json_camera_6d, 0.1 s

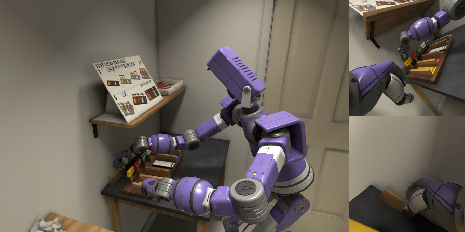R -306 303 1284, -14 91 40, -92 -27 29, 5, tips 19 45 122, 21 90 125, 5 40 64, -10 38 58. L -102 354 979, -18 79 59, 55 58 -61, 28, tips 14 -25 125, 21 -68 125, 4 -68 125, -13 -69 122. Base. Camera 792, -2 -94 -34
{"right": {"position": [-0.306, 0.303, 1.284], "rotation": [-0.373, 0.322, -0.870, -0.917, -0.273, 0.292], "gripper": 0.005, "thumb": [0.019, 0.045, 0.122], "index": [0.021, 0.090, 0.125], "middle": [0.005, 0.040, 0.064], "ring": [-0.010, 0.038, 0.058]}, "left": {"position": [-0.102, 0.354, 0.979], "rotation": [0.817, -0.216, 0.535, 0.549, 0.576, -0.605], "gripper": 0.028, "thumb": [0.014, -0.025, 0.125], "index": [0.021, -0.068, 0.125], "middle": [0.004, -0.068, 0.125], "ring": [-0.013, -0.069, 0.122]}, "base": [0.000, 0.000, 0.000]}

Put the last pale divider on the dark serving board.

{"right": {"position": [-0.308, 0.307, 1.285], "rotation": [-0.373, 0.322, -0.870, -0.916, -0.274, 0.291], "gripper": 0.005, "thumb": [0.020, 0.045, 0.122], "index": [0.021, 0.090, 0.125], "middle": [0.005, 0.040, 0.064], "ring": [-0.010, 0.038, 0.058]}, "left": {"position": [-0.102, 0.354, 0.980], "rotation": [0.817, -0.216, 0.535, 0.549, 0.577, -0.605], "gripper": 0.028, "thumb": [0.014, -0.025, 0.125], "index": [0.021, -0.068, 0.125], "middle": [0.004, -0.068, 0.125], "ring": [-0.013, -0.069, 0.122]}, "base": [0.000, 0.000, 0.000]}
